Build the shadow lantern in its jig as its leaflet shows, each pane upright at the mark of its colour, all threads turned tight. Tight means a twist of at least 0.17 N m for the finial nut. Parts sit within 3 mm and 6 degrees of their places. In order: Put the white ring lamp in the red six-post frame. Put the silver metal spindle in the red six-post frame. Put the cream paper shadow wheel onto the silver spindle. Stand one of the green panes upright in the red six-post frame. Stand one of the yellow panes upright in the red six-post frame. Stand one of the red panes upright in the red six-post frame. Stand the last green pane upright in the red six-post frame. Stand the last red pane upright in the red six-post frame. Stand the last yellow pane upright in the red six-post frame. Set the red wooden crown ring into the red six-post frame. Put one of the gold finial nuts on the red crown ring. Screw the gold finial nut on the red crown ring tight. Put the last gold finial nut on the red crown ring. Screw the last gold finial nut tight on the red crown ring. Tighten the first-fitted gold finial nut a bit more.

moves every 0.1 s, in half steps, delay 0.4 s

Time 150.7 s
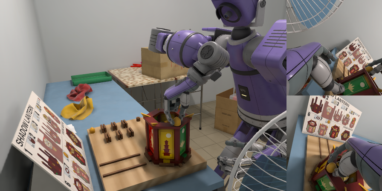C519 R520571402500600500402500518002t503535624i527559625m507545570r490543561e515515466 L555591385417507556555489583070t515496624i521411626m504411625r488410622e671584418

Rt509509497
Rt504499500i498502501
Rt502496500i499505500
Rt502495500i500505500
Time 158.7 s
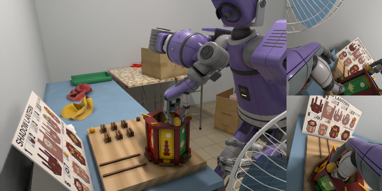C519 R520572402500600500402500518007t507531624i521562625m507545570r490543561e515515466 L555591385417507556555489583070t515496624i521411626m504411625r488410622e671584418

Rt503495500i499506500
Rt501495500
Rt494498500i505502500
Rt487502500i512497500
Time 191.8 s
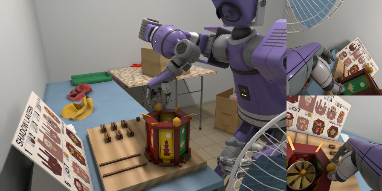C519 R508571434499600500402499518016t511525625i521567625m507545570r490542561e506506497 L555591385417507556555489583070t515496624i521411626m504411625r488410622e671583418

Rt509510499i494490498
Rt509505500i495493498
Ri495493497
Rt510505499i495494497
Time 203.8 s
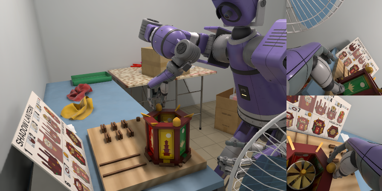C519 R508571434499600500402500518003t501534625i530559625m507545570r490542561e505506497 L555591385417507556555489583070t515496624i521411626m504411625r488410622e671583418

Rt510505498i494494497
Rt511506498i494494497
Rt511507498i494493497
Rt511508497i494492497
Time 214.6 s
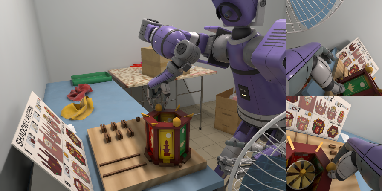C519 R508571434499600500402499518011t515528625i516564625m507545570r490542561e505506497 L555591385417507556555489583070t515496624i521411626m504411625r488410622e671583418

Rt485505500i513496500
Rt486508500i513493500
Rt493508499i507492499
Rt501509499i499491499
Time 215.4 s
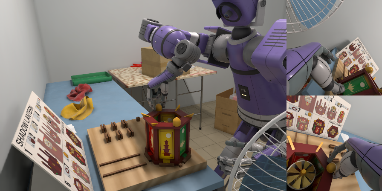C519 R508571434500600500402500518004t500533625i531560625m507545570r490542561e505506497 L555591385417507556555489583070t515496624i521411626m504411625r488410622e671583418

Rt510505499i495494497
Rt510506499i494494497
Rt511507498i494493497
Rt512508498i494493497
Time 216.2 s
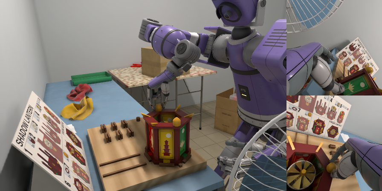C519 R508571434499600500402499518008t509530625i521562626m507545570r490542561e505506497 L555591385417507556555489583070t515496624i521411626m504411625r488410622e671583418

Rt503496500i499505500
Rt501496500i501505500
Rt494499500i506502500
Rt487503500i512498500
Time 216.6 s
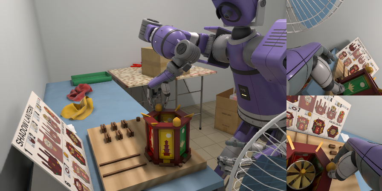C519 R508571434499600500402499518010t515529625i515563625m507545570r490542561e505506497 L555591385417507556555489583070t515496624i521411626m504411625r488410622e671583418

Rt484507500i514493500
Rt490508500i510492500
Rt498509499i502492499
Rt506510499i496491498
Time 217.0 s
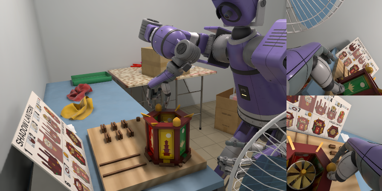C519 R508571434499600500402499518015t510526625i522567626m507545570r490542561e505506497 L555591385417507556555489583070t515496624i521411626m504411625r488410622e671583418

Rt508510499i493490497
Rt509505500i495493498
hold
Rt509505499i495494498
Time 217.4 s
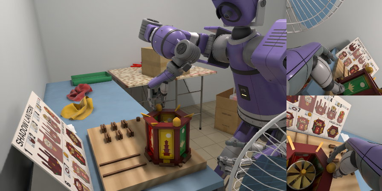C519 R508571434500600500402500518002t501535625i530558625m507545570r490542561e505506497 L555591385417507556555489583070t515496624i521411626m504411625r488410622e671583418

Rt510505498i494494497
Rt511506498i493494497
Rt512507498i494493497
Rt511509497i494492497
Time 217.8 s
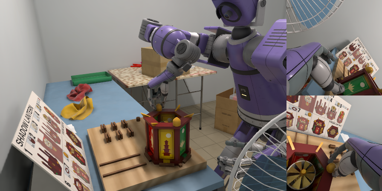C519 R508571434499600500402499518003t504534625i527559626m507545570r490542561e505506497 L555591385417507556555489583070t515496624i521411626m504411625r488410622e671583418

Rt510510497
Rt508511497
Rt504500500i498501500
Rt503497500i498505500
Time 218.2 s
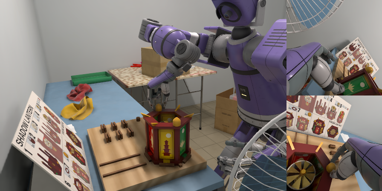C519 R508571434499600500402499518009t511529625i519563625m507545570r490542561e505506497 L555591385417507556555489583070t515496624i521411626m504411625r488410622e671583418

Rt502496500i499505500
Rt497498500i504503500
Rt489501500i510499500
Rt485505500i514495500
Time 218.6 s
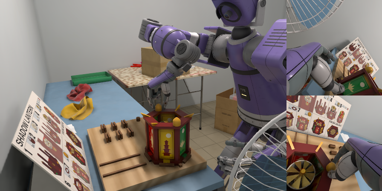C519 R508571434499600500402499518012t515528625i515564625m507545570r490542561e505506497 L555591385417507556555489583070t515496624i521411626m504411625r488410622e671583418

Rt486507500i512493500
Rt495508499i506492499
Rt503510499i498491498
Rt508511499i494490497
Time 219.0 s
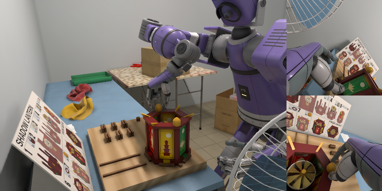C519 R508571434499600500402499518014t506527625i525566626m507545570r490542561e505506497 L555591385417507556555489583070t515496624i521411626m504411625r488410622e671583418

Rt509506500i494493498
hold
Rt509505499i495494498
Rt510505499i495494498
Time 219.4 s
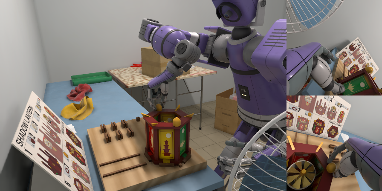C519 R508571434499600500402499518001t501535625i530558625m507545570r490542561e505506497 L555591385417507556555489583070t515496624i521411626m504411625r488410622e671583418

Rt511506498i494494497
Rt511507498i494493497
Rt511508498i494493497
Rt511509497i495492497
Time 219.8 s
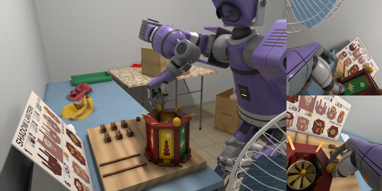C519 R508571434499600500402499518004t504534625i526559625m507545570r490542561e505506497 L555591385417507556555489583070t515496624i521411626m504411625r488410622e671583418

hold
Rt505500500i497501500
Rt504498500i498503500
Rt503496500i498505500
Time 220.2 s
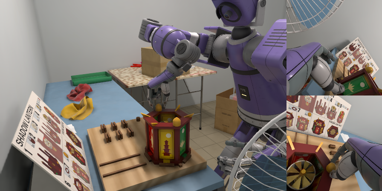C519 R508571434499600500402499518009t510529625i519563625m507545570r490542561e505506497 L555591385417507556555489583070t515496624i521411626m504411625r488410622e671583418

Rt500497500i501503500
Rt492499500i507501500
Rt486504500i513497500
Rt485507500i514493500
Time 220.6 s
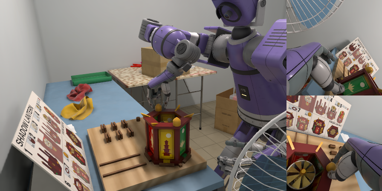C519 R508571434499600500402499518013t516527625i515565625m507545570r490542561e505506497 L555591385417507556555489583070t515496624i521411626m504411625r488410622e671583418

Rt492508500i509492500
Rt500509499i501492499
Rt507511499i495490498
Rt508510499i494490497
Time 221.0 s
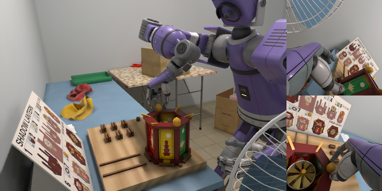C519 R508571434499600500402500518014t505527625i525566625m507545570r490542561e505506497 L555591385417507556555489583070t515496624i521411626m504411625r488410622e671583418

Rt508505500i495493498
Rt509505499
Ri494494497
Rt510505499i493494497
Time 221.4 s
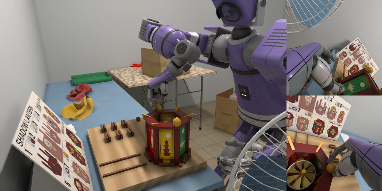C519 R508571434499600500402500518000t502536625i529558625m507545570r490542561e505506497 L555591385417507556555489583070t515496624i521411626m504411625r488410622e671583418

Rt511506498i493494497
Rt512507498i494493497
Rt512508497i494492497
Rt512509497
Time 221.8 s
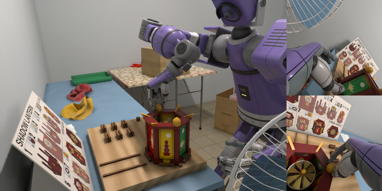C519 R508571434499600500402499518005t504533625i525560625m507545570r490542561e505506497 L555591385417507556555489583070t515496624i521411626m504411625r488410622e671583418

hold
Rt507499500i498502500
Rt505496500i498505500
R500500500i499505500
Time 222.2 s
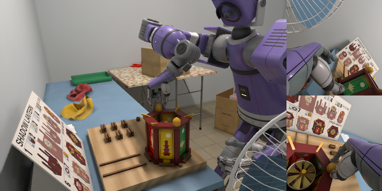C519 R508572434499600500402499518009t509529625i518562625m507545570r490542561e505506497 L555591385417507556555489583070t515496624i521411626m504411625r488410622e671583418

Rt496498500i505503500
Rt488502500i511499500
Rt484506500i514494500
Rt488508500i511492500
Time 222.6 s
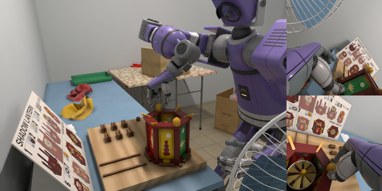C519 R508571434499600500402499518015t516525625i515567625m507545570r490542561e505506497 L555591385417507556555489583070t515496624i521411626m504411625r488410622e671583418

Rt496509500i504492499
Rt504510499i497491498
Rt509511499i494490497
Rt510506500i495493499
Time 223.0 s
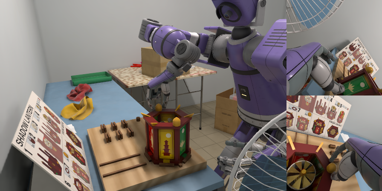C519 R508572434499600500402499518009t500530625i530562626m507545570r490542561e505506497 L555591385417507556555489583070t515496624i521411626m504411625r488410622e671583418

Ri495494498
Rt509505499
Rt511506499i495494497
Rt512506498i494495497
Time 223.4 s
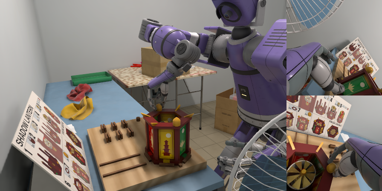C519 R508571434499600500402499518002t502535625i528558626m507545570r490542561e505506497 L555591385417507556555489583070t515496624i521411626m504411625r488410622e671583418

Rt513506498i493495497
Rt514507498i493494497
Rt514508498i494493497
Rt514509498i497492498
Rt509508498i499493498
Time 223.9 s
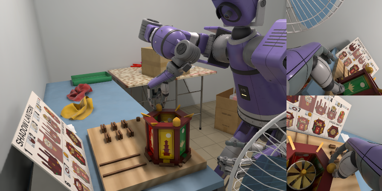C519 R508572434499600500402499518004t503533624i525560625m507545570r490542561e505506497 L555591385417507556555489583070t515496624i521411626m504411625r488410622e671583418

Rt508502500i500498500
Rt507495501i499504500
Rt507493501i499506500
Rt504495500
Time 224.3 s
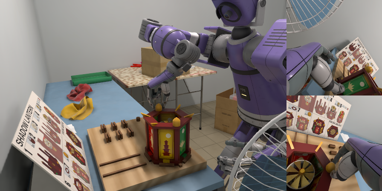C519 R508571434499600500402499518007t509531624i516562625m507545570r490542561e505506497 L555591385417507556555489583070t515496624i521411626m504411625r488410622e671583418

Ri500503500
Rt499499500i501501500
hold
Ri499500500m500500501
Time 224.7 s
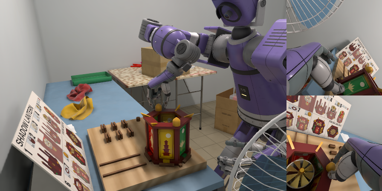C519 R508571434500600500402500518014t515526625i515566625m507545570r490542561e505506497 L555591385417507556555489583070t515496624i521411626m504411625r488410622e671583418

Rt499501500i499500501m500500502r500498503
Rr500498504
Rm499500502r500498504
R500492500t500498500i501502500
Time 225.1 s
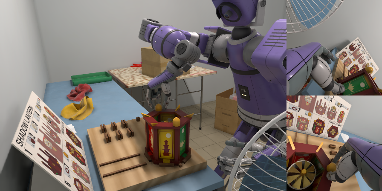C519 R508572434499600500402500518017t516524625i516568625m507545570r490542561e505506497 L555591385417507556555489583070t515496624i521411626m504411625r488410622e671583418

R500478500i500503499m500500502r500500501e506478504
R500468500e512464503
R500468500m500499501e514458505
R500478500m500499501e510474503
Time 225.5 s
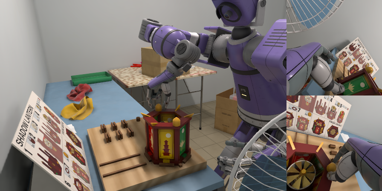C519 R508571434500600500402500518017t515525625i515569626m506544572r490540566e506506497 L555591385417507556555489583070t515496624i521411626m504411625r488410622e671583418

Re504486504
hold
hold
hold
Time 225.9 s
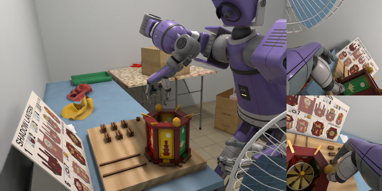C519 R508567434500600500402500518020t515523625i515571625m506544574r490540566e507500498 L555592385417507556555489583070t515496624i521411626m504411625r488410622e671584418

Rt500498500i500502501
Rt500491501i501510502m499501510
Rt500479501i503521501m498512532
Rt500472499i506527499m497541547
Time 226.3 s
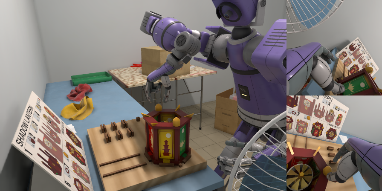C519 R508565434500600500402500518020t515523625i515572625m506543574r490540566e508498498 L555591385417507556555489583070t515496624i521411626m504411625r488410622e671583418

Rt500475497i506521497m500554537
Ri506512497m502547516
Rm503526502
Rm501511499
hold
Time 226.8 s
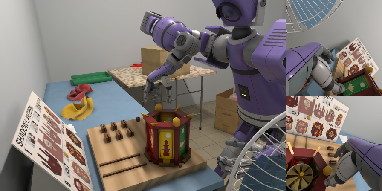C519 R508565434500600500402500518057t515503626i518594627m504557610r490540566e508498498 L555591385417507556555489583070t515496624i521411626m504411625r488410622e671583418

Rt500508502i500499500m500497500
R500500500500494500500t500514501i500494499m500490500
R500500500500486500500t500516501i500492499m500488500
R500500500500476500500t500511500i500494499m500488500
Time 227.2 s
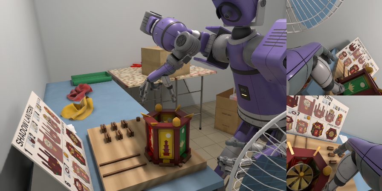C519 R508565434500600500402500518096t515488623i523601626m506605625r490540566e508498498 L555591385417507556555489583070t515496624i521411626m504411625r488410622e671583418

R500500500500470500500t500511500i500492499m500488500
R502500500500466498500t500513500i500488500m500488500
R502500500500464498500t500512500i500489500m500488500
R500500500498462500500t500510500i500488500m500488500
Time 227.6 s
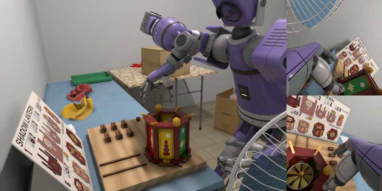C519 R508565434500600500401500513079t515502624i523594626m506597625r490540566e508499499 L555591385417507556555489583070t515496624i521411626m504411625r488410622e671583418

R500500500498462500500t500499500i500499500m500499500
R502500500500462500500t500504499i500497499m500498499r500500498
R502500500500464500500t500501500i500497500m500497500r500500499
R500500500500464500500t500503500r500500501
